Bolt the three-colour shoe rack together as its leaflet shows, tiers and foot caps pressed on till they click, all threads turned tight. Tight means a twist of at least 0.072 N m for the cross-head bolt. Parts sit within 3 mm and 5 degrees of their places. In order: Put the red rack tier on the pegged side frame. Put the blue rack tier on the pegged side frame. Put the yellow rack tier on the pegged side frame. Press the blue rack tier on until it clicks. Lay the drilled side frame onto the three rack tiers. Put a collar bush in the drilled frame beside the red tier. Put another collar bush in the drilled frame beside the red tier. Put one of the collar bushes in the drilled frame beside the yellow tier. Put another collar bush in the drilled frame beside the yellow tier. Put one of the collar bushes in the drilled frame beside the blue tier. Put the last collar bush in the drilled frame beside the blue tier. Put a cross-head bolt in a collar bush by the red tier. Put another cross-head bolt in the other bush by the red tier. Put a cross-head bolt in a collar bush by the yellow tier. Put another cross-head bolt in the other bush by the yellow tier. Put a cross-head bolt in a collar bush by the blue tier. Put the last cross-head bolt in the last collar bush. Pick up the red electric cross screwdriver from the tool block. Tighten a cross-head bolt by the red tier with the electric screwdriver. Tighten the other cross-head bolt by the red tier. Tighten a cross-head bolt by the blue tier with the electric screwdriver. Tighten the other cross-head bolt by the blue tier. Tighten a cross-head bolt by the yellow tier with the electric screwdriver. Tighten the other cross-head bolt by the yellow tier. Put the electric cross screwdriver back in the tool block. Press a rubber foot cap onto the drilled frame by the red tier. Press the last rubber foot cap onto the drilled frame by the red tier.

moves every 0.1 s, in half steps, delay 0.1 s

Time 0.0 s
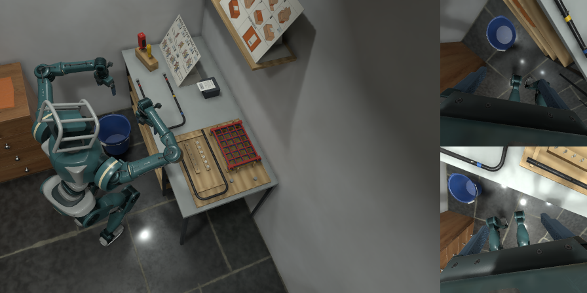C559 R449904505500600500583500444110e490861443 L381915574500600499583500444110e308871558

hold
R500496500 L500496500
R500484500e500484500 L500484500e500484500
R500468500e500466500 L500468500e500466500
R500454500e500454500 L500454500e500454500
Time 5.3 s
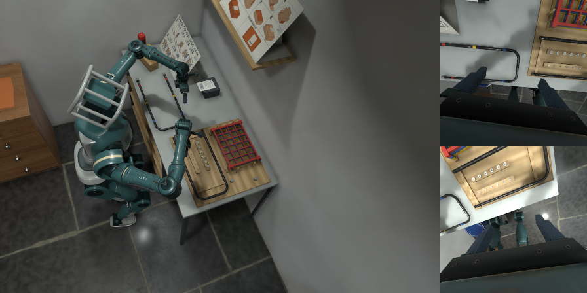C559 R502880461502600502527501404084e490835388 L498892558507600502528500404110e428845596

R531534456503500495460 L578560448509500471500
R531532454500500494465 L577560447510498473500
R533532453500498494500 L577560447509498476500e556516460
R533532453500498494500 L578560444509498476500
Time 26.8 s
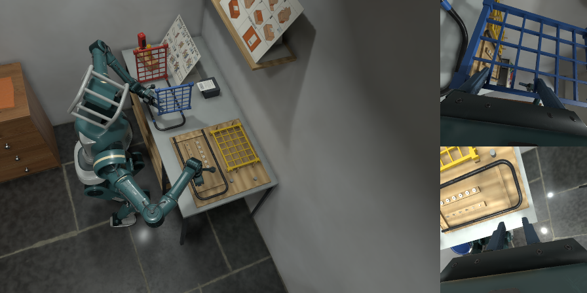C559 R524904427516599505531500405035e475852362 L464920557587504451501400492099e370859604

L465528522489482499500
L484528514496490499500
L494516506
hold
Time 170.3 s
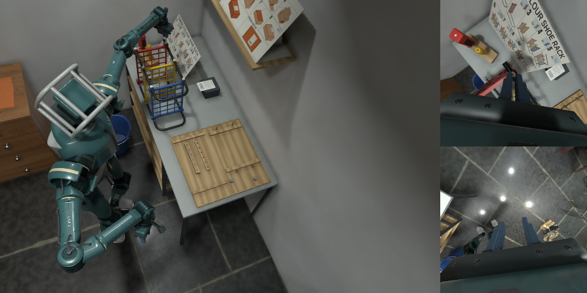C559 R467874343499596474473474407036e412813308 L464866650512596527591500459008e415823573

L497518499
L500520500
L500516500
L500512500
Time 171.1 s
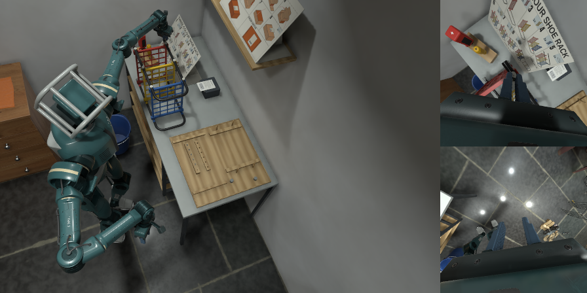C559 R466874343499596474473475407036e412812308 L463870649512595527591500460008e413824573

L501506502498500501500
L501502502
L501492502
L501490502
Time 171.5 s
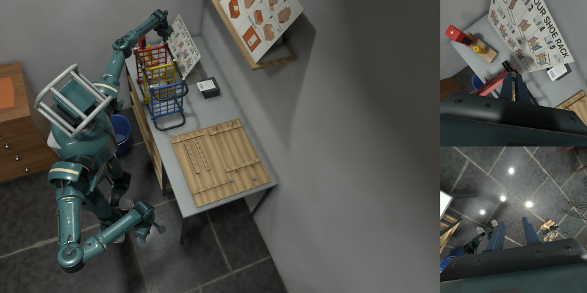C559 R467874343499596474473474407036e412813308 L464870649512596526591500460008e414824573

L503496501
L502506499
L500512500
L498510501
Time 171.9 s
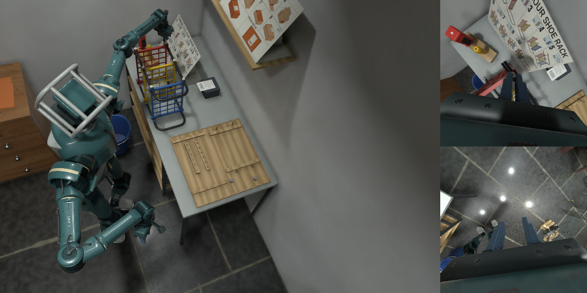C559 R467874343499596474473474407036e412813308 L464870649512596526591500459008e414824573

L498506501
hold
hold
hold
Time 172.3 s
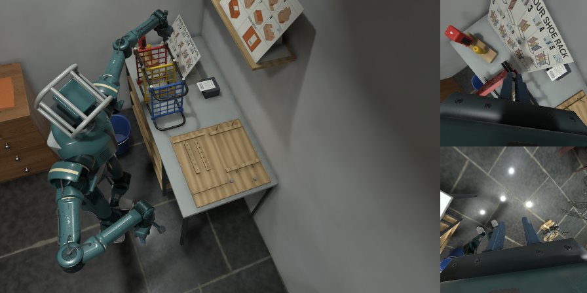C559 R467874343499596474473474407036e412812308 L464870649512596527591500460008e414824573

L499496503
L499490503
hold
L500502500
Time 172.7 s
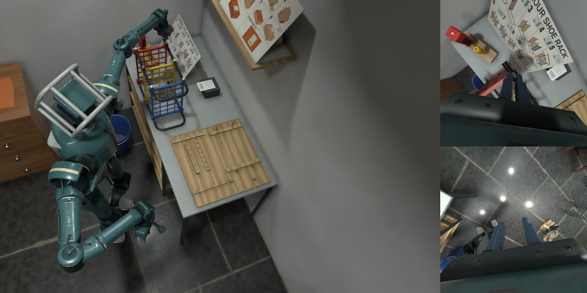C559 R467874343499596474473474407036e412813308 L464869650512596526591500459008e415824573

L500510500
L501512502
L500508500
hold
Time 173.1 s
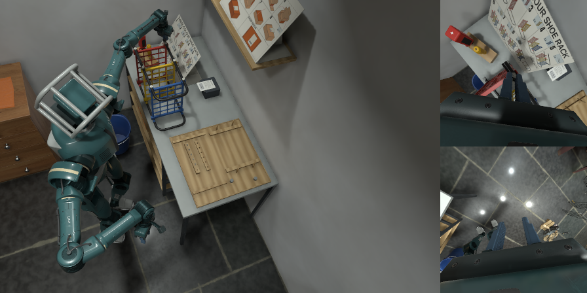C559 R467874343499596474473474407036e412813308 L464871650512596526591500460008e415824573

L500502500
hold
hold
hold
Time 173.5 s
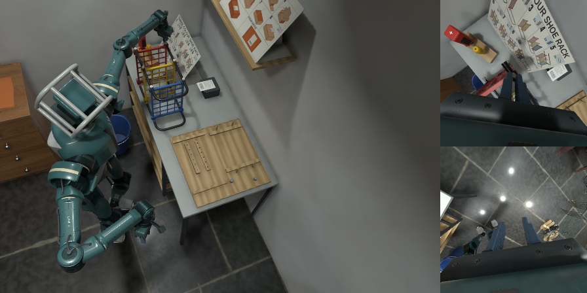C559 R467874343499596474473474407036e412813308 L464871650512596526591500460008e414824573

L500502500
hold
hold
hold
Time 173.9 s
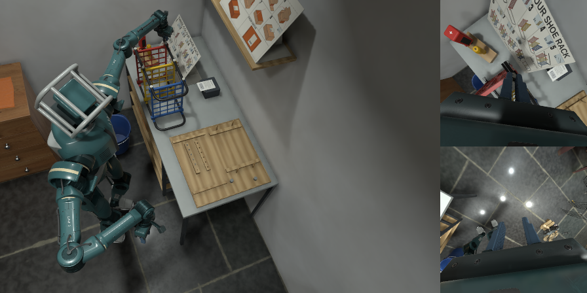C559 R467874343499596474473474407036e412813308 L464871650512596526591500460008e414824573

L500502500
L500508500
L500516500
L500518500
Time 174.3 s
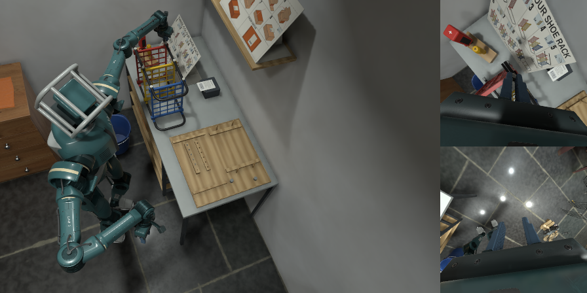C559 R467874343499596474473474407036e412813308 L464873650512596526591500460008e414824573

L500518500
L500514500
L500510500500500500512
L500506500
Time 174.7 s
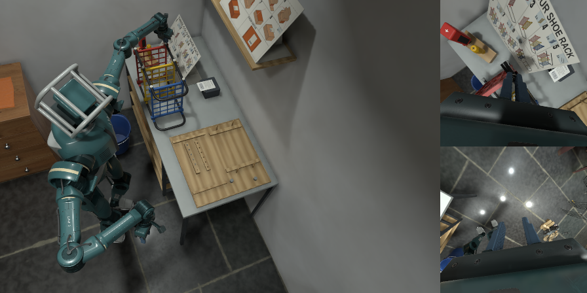C559 R467874343499596474473474407036e412813308 L464876650512596526591500459009e414824573

L500502500
hold
L502496499
L502480499
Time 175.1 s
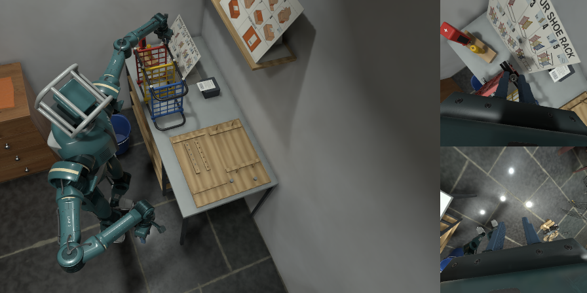C559 R467874343499596474473474407036e412813308 L464876650512596526591500460020e414824573

L505466496499502498504
L526466483499504496500
L549478469498506494500
L574494452497508491500
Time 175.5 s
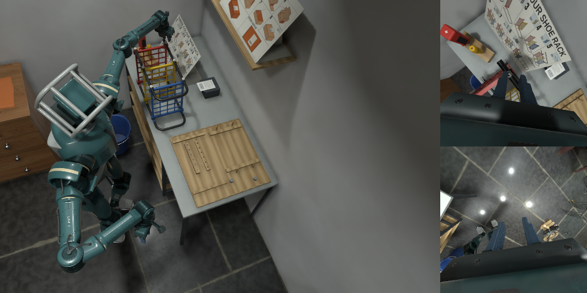C559 R466874343499596474473474407036e412813308 L469870646515596525590497457024e414824573

L587506439494510489500
L588518428490510491500
L584524423489510493500
L578530419488510496500
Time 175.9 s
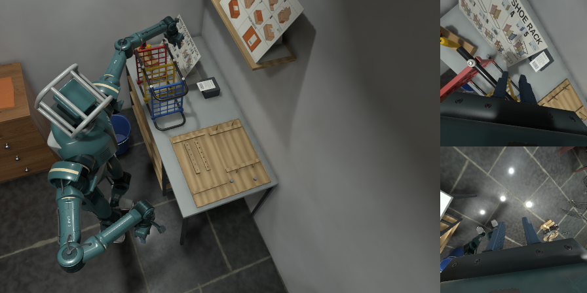C559 R467874343499596474473474407036e412813308 L485873634522596520587490452024e416824573

L573534416486508496500
L569538416485506499500
L566538414485506501500
L563540413489506504500
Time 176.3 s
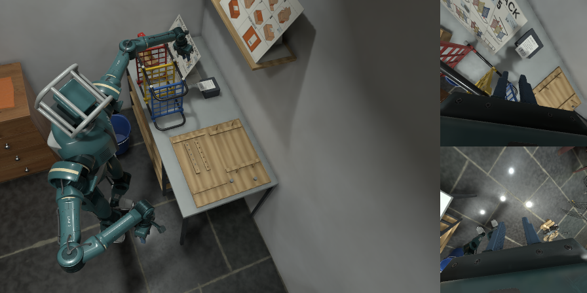C559 R467874343499596474473474407036e412813308 L502881614524597508584483449024e423824572

L561540412489504506500
L559540412492504507500
L557540413492504509500
L555542412495504510500e556504479
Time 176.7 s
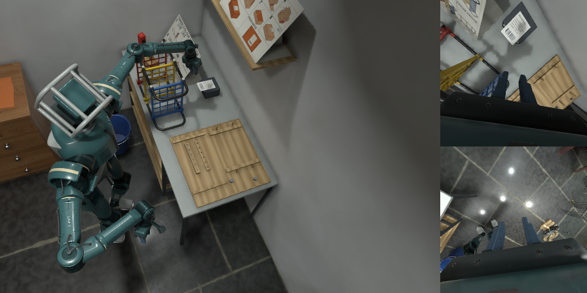C559 R467874343499596474473474407036e412813308 L514890596519598501584485447024e433826569

L552542411497504510500e553500476
L550540409498506507500e550506474
L546540406498506507500
L541540404500504506500
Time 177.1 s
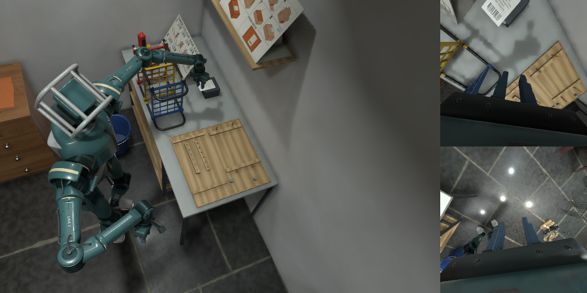C559 R467874343499596474473474407036e412813308 L523897579513599499583488445024e442827565

L537540403500504506500
L531540403502506506500
L527542400502506506500
L523542399501506504500e540512468
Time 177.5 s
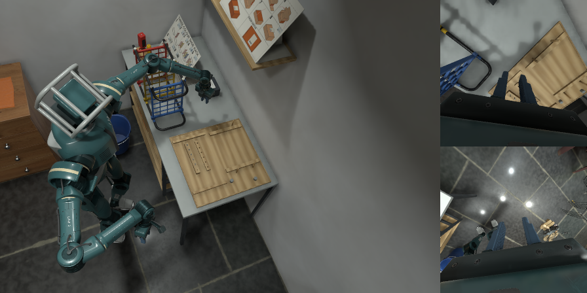C559 R467874343499596474473474407036e412813308 L531907556508600500581493442024e454831557

L517544399503506503500e537510466
L508544400503506501500e532514470
L501548398503508501500e530516469
L496550400503508501500
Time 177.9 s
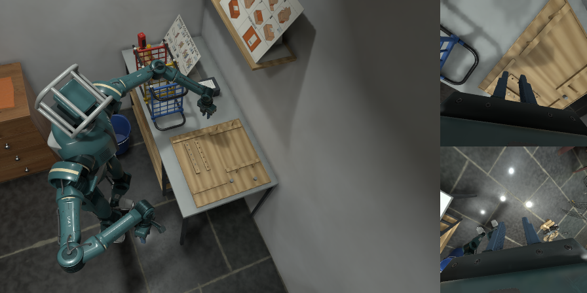C559 R467874343499596474473474407036e411813308 L533917534506600501578496438024e461834550

L493548399503508501500
L486550403504508501500
L484548404504508501500
L482548403506508498500e529518454
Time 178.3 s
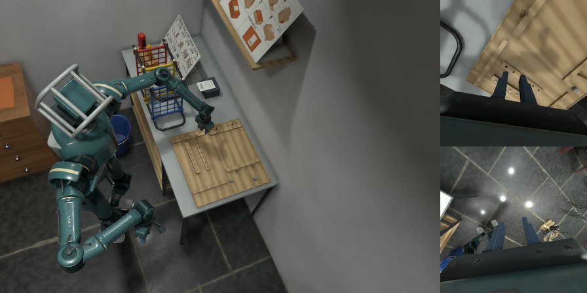C559 R467874343499596474473474407036e411813308 L531926516506600504575498434024e466838544

L481546401506510498500
L479546401507512496500
L477546402507512496500
L480546403506512494500
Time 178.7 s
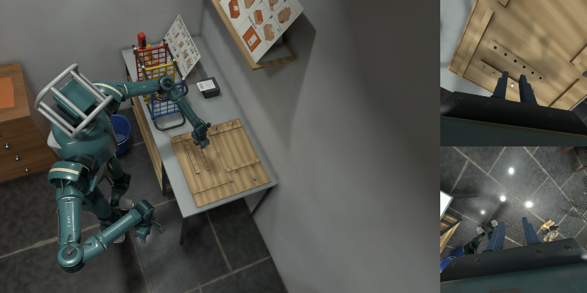C559 R467874343499596474473474407036e412812308 L527936495508599508570500428024e471842534

L481548412506510494500e521526436
L486548435504508494500
L492540458
L496524482499502498500
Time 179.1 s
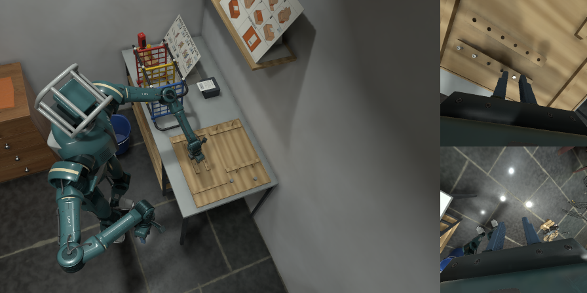C559 R467874343499596474473474407036e412812308 L523946479512599511565501424024e475848521

hold
L500500500
hold
L500502500
L497516499
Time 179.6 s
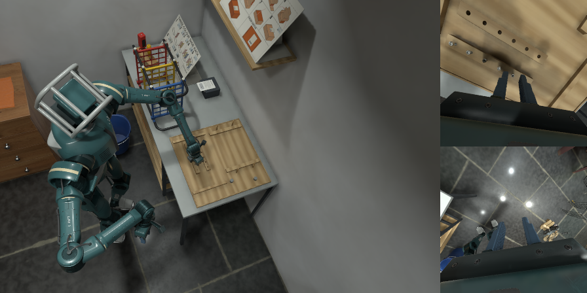C559 R467874343499596474473474407036e412812308 L523948477513599511564500423024e475850519

L497530497
L497534497
L500526500
L500514500
